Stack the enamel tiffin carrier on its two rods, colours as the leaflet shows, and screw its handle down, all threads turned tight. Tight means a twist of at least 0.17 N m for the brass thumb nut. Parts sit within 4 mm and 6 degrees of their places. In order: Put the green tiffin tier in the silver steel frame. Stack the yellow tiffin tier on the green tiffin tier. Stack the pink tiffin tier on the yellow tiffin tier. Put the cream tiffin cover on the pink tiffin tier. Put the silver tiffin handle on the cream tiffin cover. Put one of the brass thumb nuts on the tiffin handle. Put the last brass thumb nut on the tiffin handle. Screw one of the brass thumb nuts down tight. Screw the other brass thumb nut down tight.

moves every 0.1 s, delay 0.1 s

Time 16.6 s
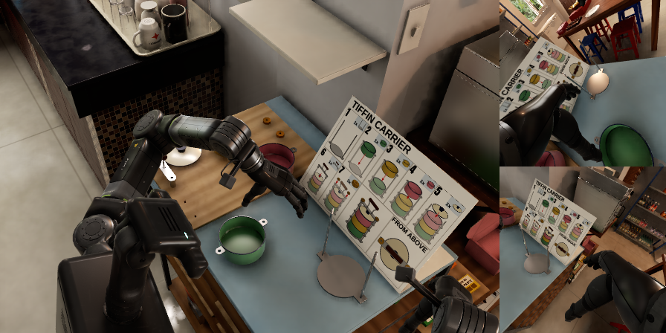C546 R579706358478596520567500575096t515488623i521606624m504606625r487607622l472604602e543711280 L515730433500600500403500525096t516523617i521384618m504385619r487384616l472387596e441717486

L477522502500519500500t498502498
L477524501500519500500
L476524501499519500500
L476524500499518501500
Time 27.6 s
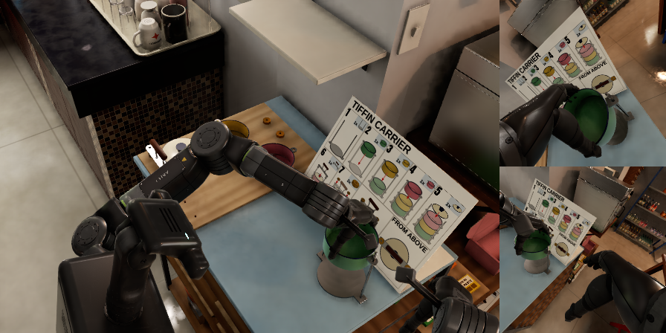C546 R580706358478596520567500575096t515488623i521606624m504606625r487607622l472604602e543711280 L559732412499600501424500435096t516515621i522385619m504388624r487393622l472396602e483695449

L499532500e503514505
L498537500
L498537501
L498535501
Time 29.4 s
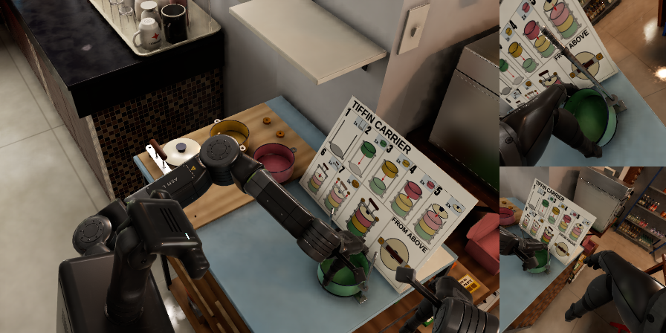C546 R580706358478596520567500575096t515488623i521606624m504606625r487607622l472604602e543712280 L559758412499600501424500436096t517517621i522383618m504386623r487391621l472395601e485708453

Lt499503498i500498498m500498498r500497498l500497498
Lt499508496i499493494m500492494r500489493l500491493
Lt499508495m500494495l500491493
Li499497497m500496496
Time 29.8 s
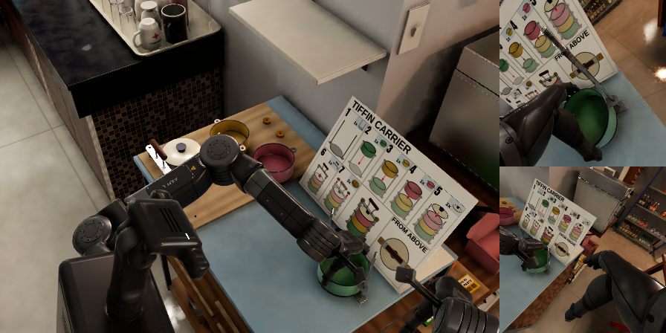C546 R579706358478596520567500575096t515488623i521606624m504606625r487607622l472604602e543712280 L559758412499600501423500436096t516523618i522378614m504381619r487384617l472388597e485708453

Lt498501498i500502501m500501499
L499493500t500501499i500502502m500499499r500498498l500497498e500494497
L499483500t500501499i500502502m500499499
L498469500
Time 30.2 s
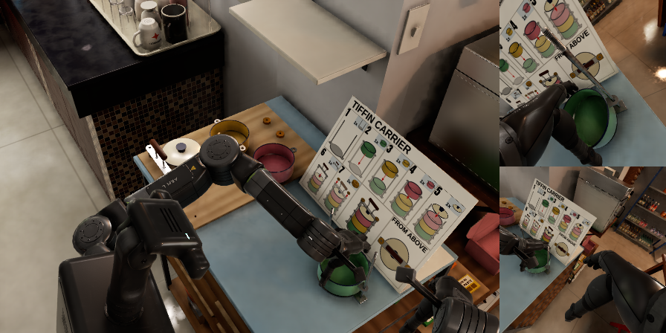C546 R580706358478596520567500575096t515488623i521606624m504606625r487607622l472604602e543711280 L559757412499600501424500436096t515526615i521378614m504379617r487379613l472382592e485705452

L498457501
L496448505
L492446511e490475500
L484456524e481479512
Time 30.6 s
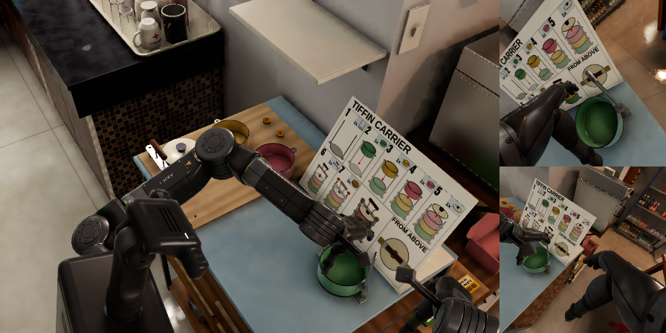C546 R580706358478596520567500575096t515488623i521606624m504606625r487607622l472604602e543711280 L559739413499600501424500436096t515527614i521379614m504378616r487378612l472383593e482697452

L476469537
L470483547
L468493550
L468499551500499500500e461506536
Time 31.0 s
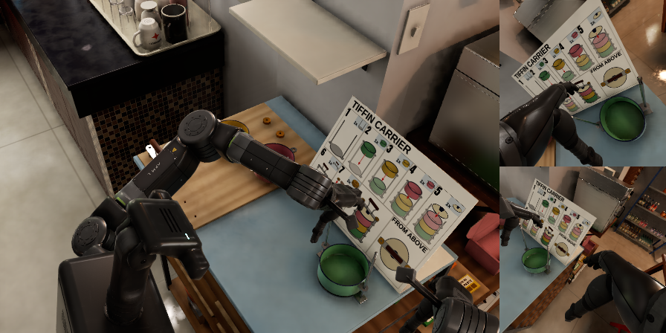C546 R579706358478596520567500575096t515488623i521606624m504606625r487607622l472604602e543711280 L549729428499600501424500436096t515527614i521379614m504378616r487378612l472383593e469695465

L469502549
L468504549
L468506550
L468507550
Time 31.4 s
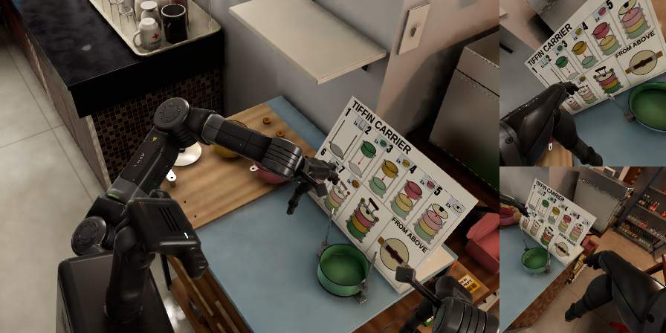C546 R579706358478596520567500575096t515488623i521606624m504606625r487607622l472604602e543711280 L537730448499600501424500435096t515527614i521379614m504378616r487378612l472383593e452700478

L468508550500500500500e456515521
L469508549e455514518
L469508549
L468509549
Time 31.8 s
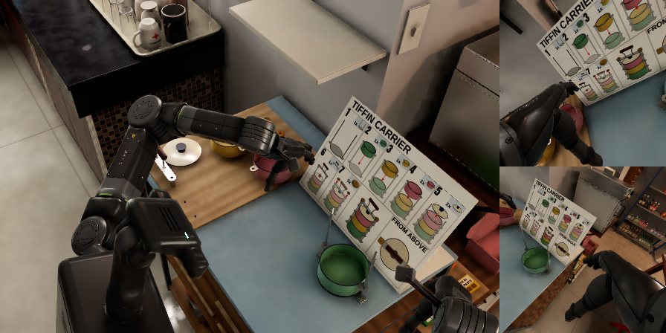C546 R579706358478596520567500575096t515488623i521606624m504606625r487607622l472604602e543711280 L525733468500600501424500435096t515527614i521379614m504378616r487378612l472383593e434706486

L469510548
L469510548500499500500
L469510548
L468510548e463512502
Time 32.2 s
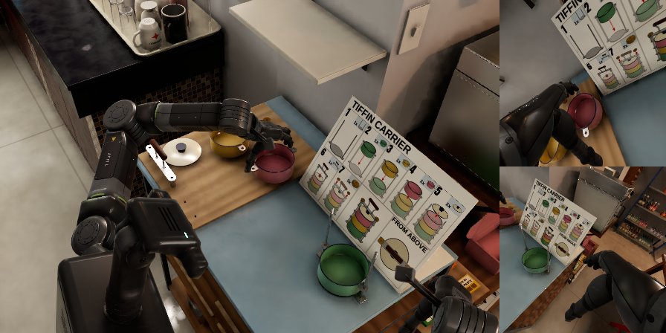C546 R579706358478596520567500575096t515488623i521606624m504606625r487607622l472604602e543711280 L512738488499600501424500435096t515527614i521379614m504378616r487378612l472383593e417714488

L469510548
L469510548500500499500
L469511548
L470510547
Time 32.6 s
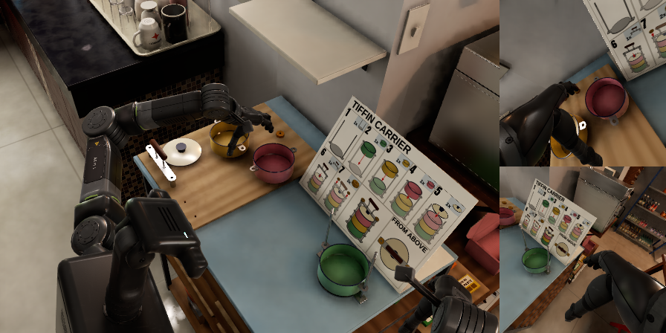C546 R579706358478596520567500575096t515488623i521606624m504606625r487607622l472604602e543712280 L500743508500600500424500435096t515527614i521379614m504378616r487378612l472383593e404719488

L471509544500499500500
L476507536
L482505526
L490502515
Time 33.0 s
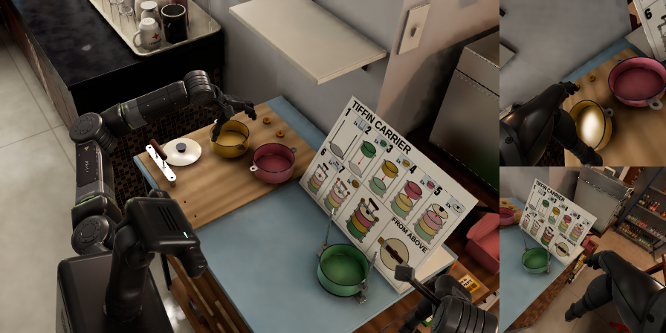C546 R579706358478596520567500575096t515488623i521606624m504606625r487607622l472604602e543712280 L490746523500600500425500434096t515527614i521379614m504378616r487378612l472383593e399721487

hold
L499498499
hold
hold
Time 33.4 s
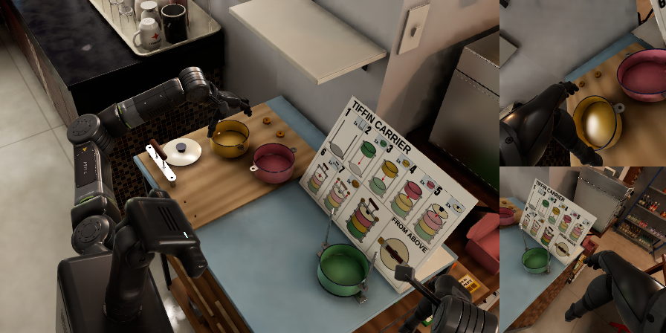C546 R579706358478596520567500575096t515488623i521606624m504606625r487607622l472604602e543712280 L487747527500600500425500434096t515527614i521379614m504378616r487378612l472383593e398722486

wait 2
L500499498
L501498498
L501498498
hold
